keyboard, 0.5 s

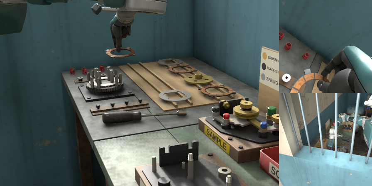R -89 304 1386, -3 99 14, -29 -15 94, 2, tips 16 34 124, 16 57 125, 6 45 63, -10 43 56, -22 42 51. Base. Camera 411, -1 33 94, 100 3 0

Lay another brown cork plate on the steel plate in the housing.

> a42 r5 s100 i1 x1
